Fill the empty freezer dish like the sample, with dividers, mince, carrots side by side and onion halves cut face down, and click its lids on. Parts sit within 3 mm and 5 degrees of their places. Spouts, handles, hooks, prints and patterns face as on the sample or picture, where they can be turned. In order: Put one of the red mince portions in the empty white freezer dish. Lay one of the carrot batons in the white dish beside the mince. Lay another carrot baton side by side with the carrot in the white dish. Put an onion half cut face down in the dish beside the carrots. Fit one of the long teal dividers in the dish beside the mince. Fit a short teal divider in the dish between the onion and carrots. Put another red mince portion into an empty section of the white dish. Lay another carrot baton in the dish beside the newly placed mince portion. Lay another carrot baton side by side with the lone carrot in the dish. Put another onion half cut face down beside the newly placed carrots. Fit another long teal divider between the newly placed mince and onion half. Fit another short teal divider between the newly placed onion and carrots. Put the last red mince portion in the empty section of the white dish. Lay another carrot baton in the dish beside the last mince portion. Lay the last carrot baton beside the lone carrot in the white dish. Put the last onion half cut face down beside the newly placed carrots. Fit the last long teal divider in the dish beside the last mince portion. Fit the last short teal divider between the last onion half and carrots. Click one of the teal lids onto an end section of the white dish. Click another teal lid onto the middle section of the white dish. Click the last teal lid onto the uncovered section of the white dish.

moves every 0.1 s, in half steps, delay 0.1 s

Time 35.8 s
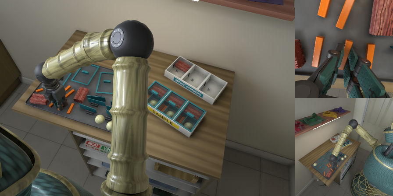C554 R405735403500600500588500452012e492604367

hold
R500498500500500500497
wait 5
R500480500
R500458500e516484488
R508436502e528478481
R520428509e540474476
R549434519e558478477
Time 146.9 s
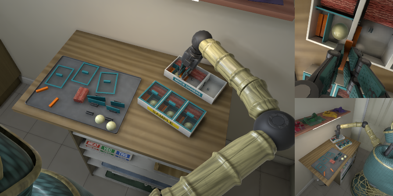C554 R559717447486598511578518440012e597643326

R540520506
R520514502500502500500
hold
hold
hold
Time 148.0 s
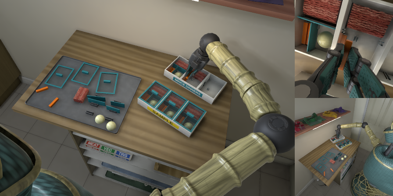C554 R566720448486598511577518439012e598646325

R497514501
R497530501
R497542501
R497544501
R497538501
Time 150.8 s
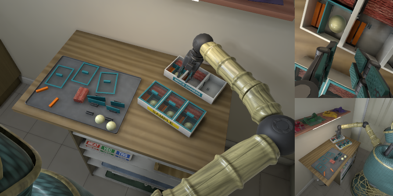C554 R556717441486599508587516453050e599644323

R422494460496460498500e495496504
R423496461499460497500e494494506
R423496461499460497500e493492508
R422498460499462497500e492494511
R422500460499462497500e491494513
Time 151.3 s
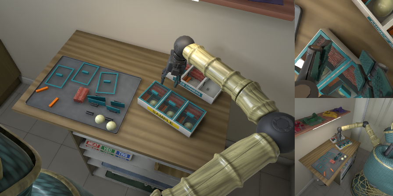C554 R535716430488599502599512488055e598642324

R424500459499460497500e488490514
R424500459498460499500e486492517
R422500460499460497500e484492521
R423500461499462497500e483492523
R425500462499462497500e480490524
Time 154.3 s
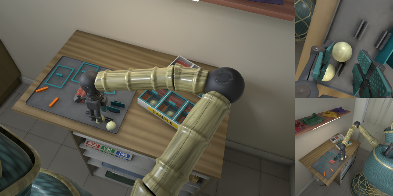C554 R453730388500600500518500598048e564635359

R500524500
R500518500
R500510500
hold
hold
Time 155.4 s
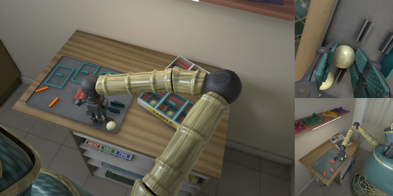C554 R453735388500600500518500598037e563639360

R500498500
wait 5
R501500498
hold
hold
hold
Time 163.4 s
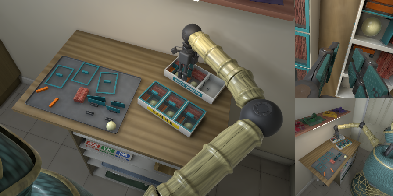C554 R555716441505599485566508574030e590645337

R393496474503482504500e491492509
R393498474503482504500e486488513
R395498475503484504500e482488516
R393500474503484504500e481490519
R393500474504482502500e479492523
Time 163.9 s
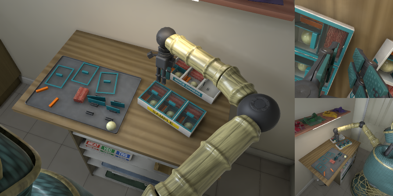C554 R527715434505599490553506584030e587641339

R395500475504482502500e476490523
R396500473503484504500e472490526
R396500473503484504500e470492529
R395500475503484504500e468492530
R395500475503482504500e464492533
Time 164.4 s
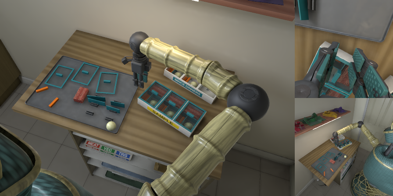C554 R498715427505600494539504592030e579638346

R395500475503482504500e461492534
R396502473503484504500e458492536
R398504474503484504500e455494537
R397506476504482505500e452496538
R398512474503482504500e450498539
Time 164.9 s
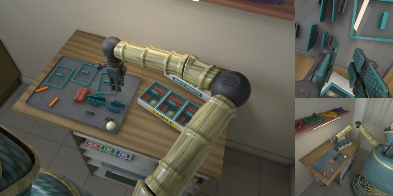C554 R470716420503600497524502597030e568636356

R408516477503484504500e450504537
R421520482502484505500
R444524486502488505500
R461524488501492503500
R481514494502496501500
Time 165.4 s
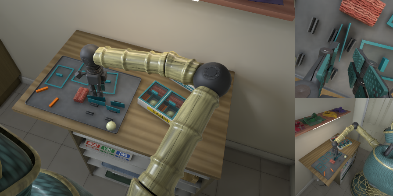C554 R450721415501600500510500599030e555637365

R491504500
hold
hold
hold
hold
R501500498
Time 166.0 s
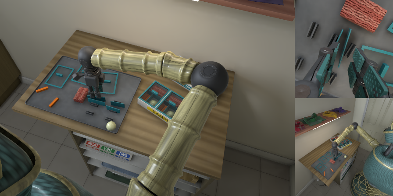C554 R448723415500600500509500600030e553637366

hold
hold
hold
R502506501500500500479
R503512499e505514503
R504516497
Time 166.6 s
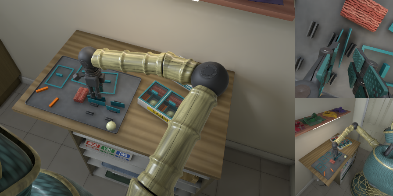C554 R448724415500600500509500600027e554637366

R503516499
R501514498
R501510498
hold
hold
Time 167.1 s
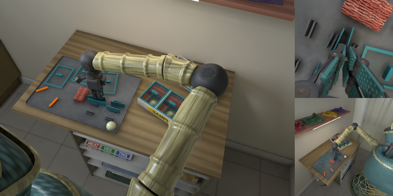C554 R449727414500600500509500600008e554640366

hold
R497506501
R497512501
R500510500
R500504500
hold
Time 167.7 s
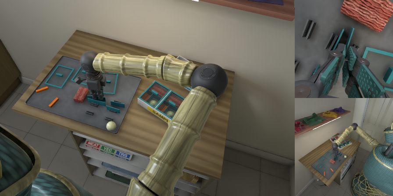C554 R449729414500600500509500600008e554640367

hold
hold
R500500500500500500492
hold
hold
hold
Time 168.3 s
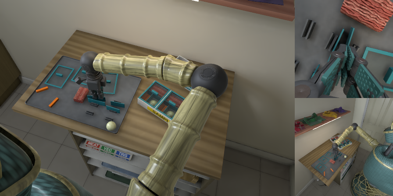C554 R449729414500600500509500600002e554640367

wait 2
R500480500
R500456500e505484491
R504432500e509474484
R516424504e514470478
R549432515500502500500e533476468
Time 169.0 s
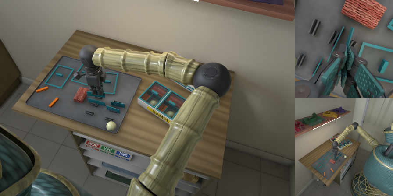C554 R450719415500600501509499600002e555637365

R581450523498508499500e552486458
R601470527499514502500e562496452
R605484529500518500500e559504454
R605490532501520498500e556508455
R606494530499520497500e552512458
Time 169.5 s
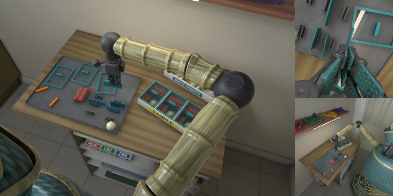C554 R473708421499600500520500598002e569634354

R609498529499522497500e551510457
R609500529500522500500e545510459
R608500531500522500500e542512459
R606500530501522498500e538512464
R606498530501520498500e534512466
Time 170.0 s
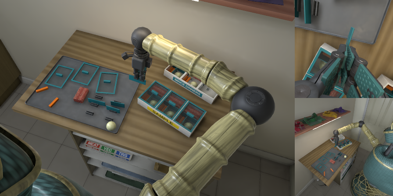C554 R503708430499600500539501592002e582637343

R605498529501520498500e531512469
R606500530501522498500e527512471
R606500530501522498500e522510476
R606500530501520498500e519508478
R606498530501520498500e517512482
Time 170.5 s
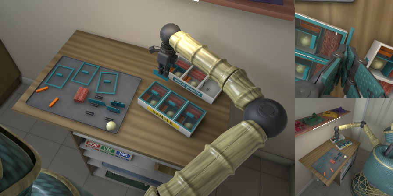C554 R532708438499600500557500582002e590641334

R606500530501520498500e514514487
R605502529501522498500e511514492
R604508531501522498500
R604512531501520498500
R594518528501520498500
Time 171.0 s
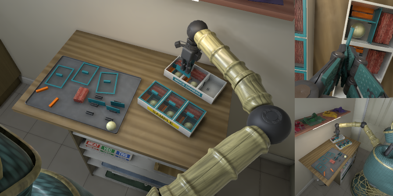C554 R561709446499600500572501570002e594644331

R579524522501520498500e503518504
R557526517501516498500e503520504
R537524511501510498500e502516505
R517514507501506498500
hold
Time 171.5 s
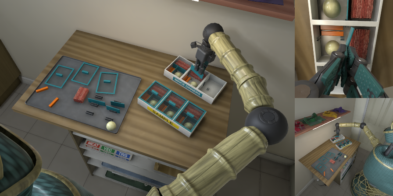C554 R578716451500600500581500559002e594649332

hold
hold
R498500499
hold
hold
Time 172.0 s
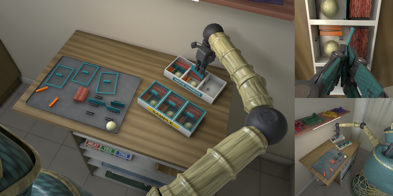C554 R578716451500600500581500559002e594649332

R496498500
hold
hold
hold
R500512500
R500522500500498500500
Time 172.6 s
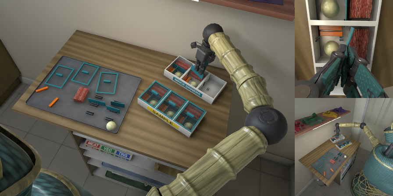C554 R578716451500600500581500559002e594649332

R502522501500484500500
R502512501500470500500
R502510501500464500500
R501514503500466500500e501514503
R499520502500478500500e503516499
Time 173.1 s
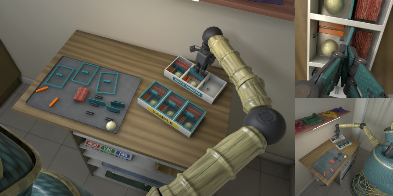C554 R579720451500600500569500573002e594650333

R500520500e503512499
R500512500
R498504499
hold
hold
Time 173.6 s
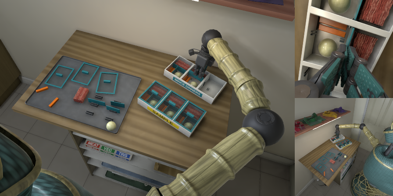C554 R579724452500600500562500579002e594653334

R498508499
R498518499
R498524499
R499524502
R499518502
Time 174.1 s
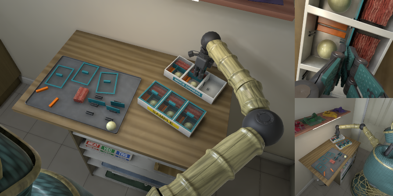C554 R579727451500600500562500579002e594654334

R498512499
hold
R500512500
R499512502
R500512500
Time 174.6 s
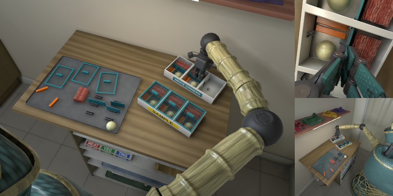C554 R579729451500600500562500579002e594654334

hold
R500506500
R500502500
R500500500
R500500500500500500510
hold
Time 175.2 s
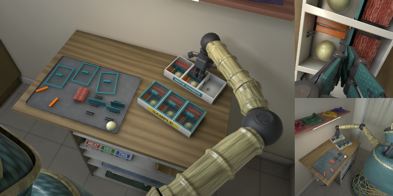C554 R579729452500600500562500579002e594654334

hold
hold
hold
R498498499500500500492
hold
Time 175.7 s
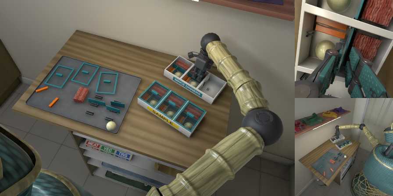C554 R579729452500600500562500579016e594654334

hold
R497498501
hold
hold
hold
R498478499
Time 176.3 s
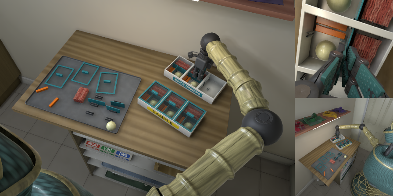C554 R579729452500600500562500579006e594654334

R495458497e502488492
R473446487501498498500e504482488
R446452478500496500524e505482487
R420464468500492500500
R406476460500488500500
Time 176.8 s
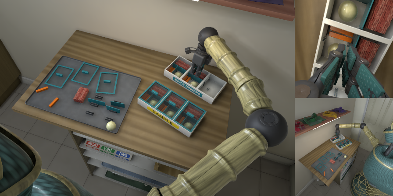C554 R571718448500600500560500580012e595651332

R398486456500486500500e503486490
R398492456499488502500e501490494
R397498455497488501500e498492499
R398498456497488501500
R396498457499486502500
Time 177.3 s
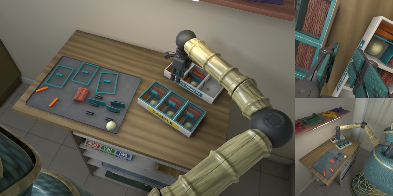C554 R544716437501600500550499587030e596646329

R396498457499486502500e490490510
R397500455499488502500e487492516
R396502457499488502500e482490520
R398500458499488502500e479486523
R397500455499486502500e477488526
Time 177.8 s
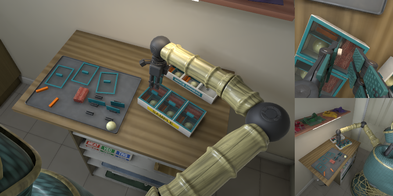C554 R520716426500600501540499591030e592643332

R397500455499486502500e472486530
R398504456498488499500e468486535
R396506457498488499500e466488538
R399510459499488502500e462492541
R411518463499488502500e463494539
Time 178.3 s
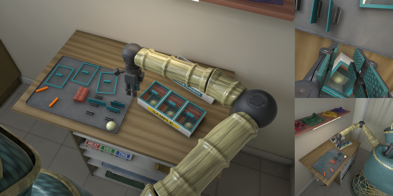C554 R489717414501600500528499596030e584639341

R424522468499488502500e467502537
R443524476499490502500
R461524484499492502500
R480514491
R492504498
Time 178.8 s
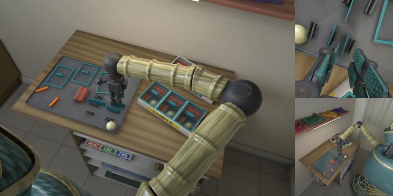C554 R473723407500600500519500598030e576638350

hold
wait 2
R501500498
R501508498500500500491
R500520500
R500530500
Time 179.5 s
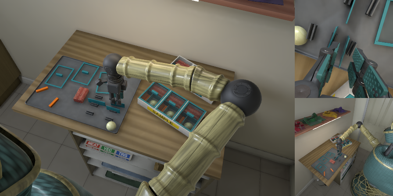C554 R473724406500600500519500598023e575639350

R500530500e501518507
R500524500
R500514500
R498506499
R498502499
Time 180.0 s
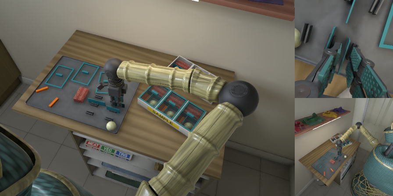C554 R473730407500600500519500598021e575642352

hold
hold
hold
R498498499500500500479
hold
R500500500
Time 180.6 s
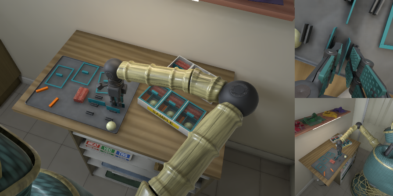C554 R473730406500600500519500598011e575642352

hold
hold
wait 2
R500480500
R500458500
R502434501e504474484
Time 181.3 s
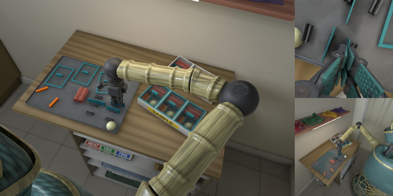C554 R473727407500600500519500598002e575641351

R512426504e509476480
R541432520500496500500e524482468
R571450532500488500500e535494460
R591468538500478500500e541508458
R594480542500470500500e541516463
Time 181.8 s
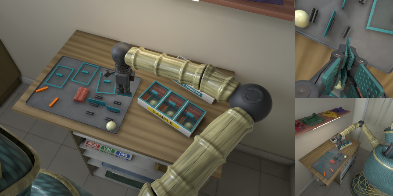C554 R484711411500600500513500599002e580636344

R594488544501468498500e536520467
R597494543501468498500e533520468
R598498542501466498500e532524470
R598498542503466499500
R598500542501466498500
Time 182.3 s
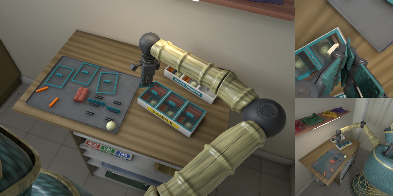C554 R511709423500600500483500598002e590642335

R595500542500466500500e519518481
R595500542500466500500e518522484
R595502542503468499500e514518487
R595502542503468499500e510514490
R595504542501466498500e507516495
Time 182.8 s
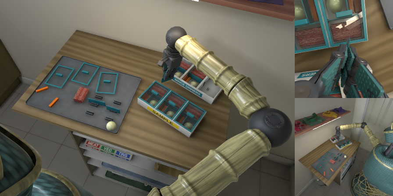C554 R537709434499600500454500589002e595647330

R597508543501466498500e505516498
R594512542503466499500e504516500
R585518537503466499500e502518505
R571524532501468498500e499522511
R550526525501476498500
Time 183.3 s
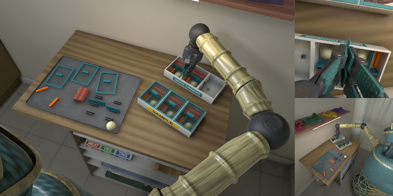C554 R562712445499600500428500570002e596651330

R532524517501484498500
R514514508501492498500
R504504502
hold
hold
hold
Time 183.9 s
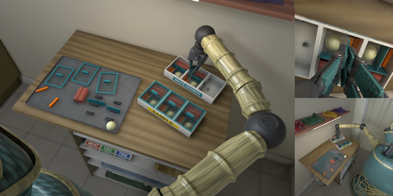C554 R569717448500600500422500562002e596654332

hold
R497496501
hold
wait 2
R498510499
R499520497
